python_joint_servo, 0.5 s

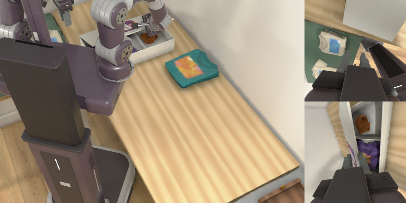R joints 21 -1 79 80 94 41 -58, 457 -187 191, 54 49 -68, -51 -45 -73, 25. L joints -11 16 4 133 0 26 -32, 337 133 260, 0 0 -100, -69 -73 0, 32. Torso joints 779. Base. Camera -839 -555 1313, 61 16 -78, 25 -97 0
right.servo_j([0.370, -0.026, 1.384, 1.388, 1.638, 0.713, -1.012])
right.gripper.move(0.025)
left.servo_j([-0.200, 0.282, 0.074, 2.330, -0.004, 0.460, -0.552])
left.gripper.move(0.032)
torso.move(0.779)
base.move(0.000, 0.000, 0.000)

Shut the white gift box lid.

right.servo_j([0.416, 0.033, 1.472, 1.310, 1.696, 0.757, -1.129])
right.gripper.move(0.028)
